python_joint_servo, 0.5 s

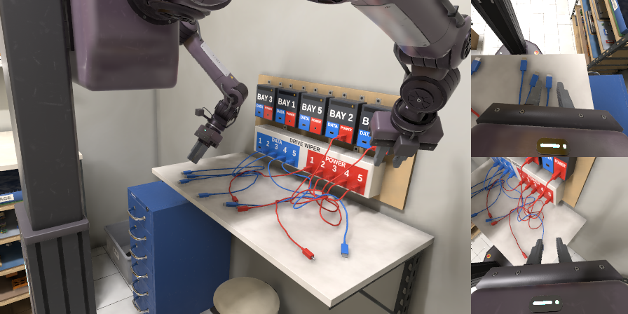R joints 79 99 -94 109 -43 18 59, 453 -393 241, 44 43 -79, 71 -71 0, 27. L joints 84 21 -141 64 -70 39 -58, 388 277 55, -60 7 -80, 11 99 0, 30. Torso joints 859. Base. Camera -198 -737 453, 58 75 -31, 80 -59 5
right.servo_j([1.385, 1.721, -1.644, 1.903, -0.758, 0.311, 1.031])
right.gripper.move(0.027)
left.servo_j([1.465, 0.360, -2.456, 1.117, -1.230, 0.686, -1.020])
left.gripper.move(0.030)
torso.move(0.859)
base.move(0.000, 0.000, 0.000)

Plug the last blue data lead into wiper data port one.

left.servo_j([1.401, 0.344, -2.459, 1.068, -1.198, 0.680, -1.012])
